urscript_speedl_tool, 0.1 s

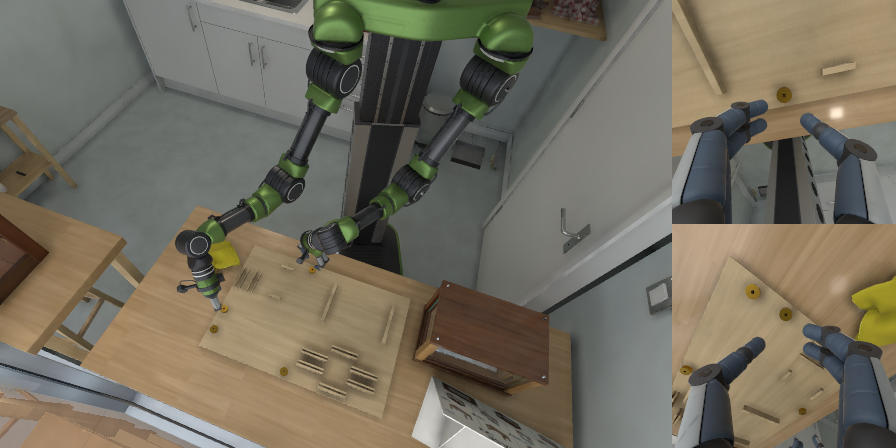R -313 1082 419, 0 100 0, -39 0 92, 41, tips 0 -30 145, 12 29 146, -12 29 146. L -14 1117 580, 0 100 1, -80 0 60, 36, tips 0 27 145, 12 -26 147, -12 -26 147. Base. Camera 2038, 5 83 55, 100 -6 0

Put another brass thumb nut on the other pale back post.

speedl(in_tool([0.000, 0.000, 0.000, 0.00, 0.00, 0.00]), a=5) # right
rq_move(171) # right
set_thumb([0.000, 0.000, 0.000]) # right
set_index([0.000, 0.000, 0.000]) # right
set_middle([0.000, 0.000, 0.000]) # right
speedl(in_tool([-0.001, 0.000, 0.075, 0.00, 0.00, 0.00]), a=5) # left
rq_move(182) # left
set_thumb([0.000, 0.000, 0.000]) # left
set_index([0.000, 0.000, 0.000]) # left
set_middle([0.000, 0.000, 0.000]) # left
set_base([0.000, 0.000, 0.00])
